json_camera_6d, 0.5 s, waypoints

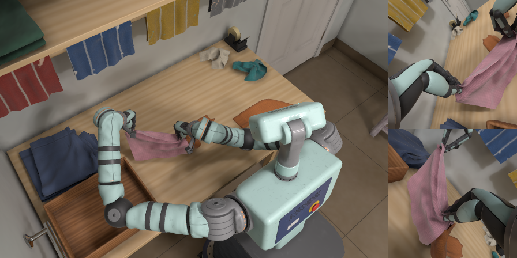R -53 30 1262, -11 46 88, -69 -67 27, 0, tips 13 33 106, 18 42 105, 3 40 106. L -234 -6 1220, -1 54 84, -26 81 -53, 0, tips 13 -30 105, 18 -40 105, 3 -37 105. Base. Camera 2052, 2 -56 -83
{"right": {"position": [-0.053, 0.030, 1.262], "rotation": [-0.711, 0.582, -0.394, -0.695, -0.667, 0.268], "gripper": 0.000, "thumb": [0.013, 0.033, 0.106], "index": [0.018, 0.042, 0.105], "middle": [0.003, 0.040, 0.106]}, "left": {"position": [-0.234, -0.006, 1.220], "rotation": [0.965, 0.225, -0.135, -0.262, 0.808, -0.527], "gripper": 0.000, "thumb": [0.013, -0.030, 0.105], "index": [0.018, -0.040, 0.105], "middle": [0.003, -0.037, 0.105]}, "base": [0.000, 0.000, 0.000]}

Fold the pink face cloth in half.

{"right": {"position": [-0.053, 0.032, 1.267], "rotation": [-0.711, 0.576, -0.403, -0.693, -0.670, 0.264], "gripper": 0.000, "thumb": [0.018, 0.072, 0.084], "index": [0.015, 0.018, 0.092], "middle": [0.005, 0.028, 0.098]}, "left": {"position": [-0.235, -0.008, 1.229], "rotation": [0.965, 0.226, -0.135, -0.263, 0.808, -0.527], "gripper": 0.000, "thumb": [0.018, -0.067, 0.084], "index": [0.015, -0.017, 0.091], "middle": [0.005, -0.026, 0.098]}, "base": [0.000, 0.000, 0.000]}
